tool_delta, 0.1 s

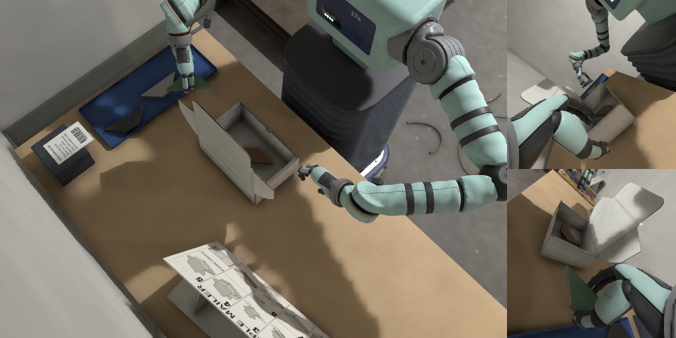R -170 1290 837, 0 100 -2, 8 -2 -100, 40, tips 13 12 104, 18 65 105, 3 66 105. L 157 1241 509, -19 97 17, 71 26 -66, 40, tips 12 -13 105, 17 -66 105, 3 -65 105. Base. Camera 2194, 1 92 40, 100 -1 0

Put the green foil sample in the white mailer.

R540547492499500512485t501513498i500492499m500495499 L500500500500500500501t500500500i500500500m500499500 B500500500
